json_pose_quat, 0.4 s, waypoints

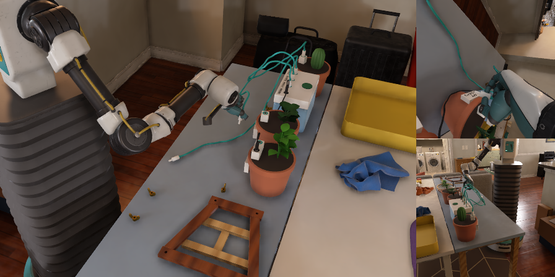R 493 -390 956, 61 -36 -71, 26 93 -25, 1, tips 18 34 106, 19 57 108, 7 45 62, -10 43 56, -22 41 51. Base. Camera -434 -1177 1844, 54 56 -63, 73 -68 2
{"arm": {"position": [0.493, -0.390, 0.956], "rotation": [0.342, 0.078, 0.922, -0.164], "gripper": 0.001, "thumb": [0.018, 0.034, 0.106], "index": [0.019, 0.057, 0.108], "middle": [0.007, 0.045, 0.062], "ring": [-0.010, 0.043, 0.056], "little": [-0.022, 0.041, 0.051]}, "base": [0.000, 0.000, 0.000]}

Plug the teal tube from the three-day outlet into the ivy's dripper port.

{"arm": {"position": [0.539, -0.402, 1.007], "rotation": [0.470, 0.140, 0.862, -0.130], "gripper": 0.000, "thumb": [0.020, 0.049, 0.098], "index": [0.021, 0.043, 0.099], "middle": [0.007, 0.044, 0.062], "ring": [-0.010, 0.043, 0.055], "little": [-0.021, 0.041, 0.051]}}
